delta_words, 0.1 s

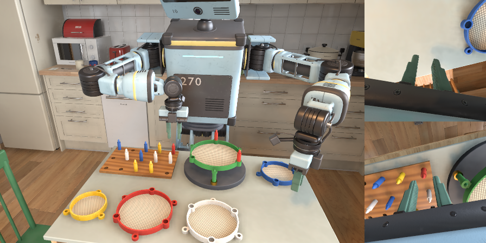R -34 467 887, 0 100 0, 99 0 -13, 30. L 344 472 586, 0 100 0, 62 0 79, 26. Base. Camera 673, 0 41 91, 100 0 0

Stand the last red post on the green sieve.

R left 3 down 15 tipaway 0 L right 0 B500500500
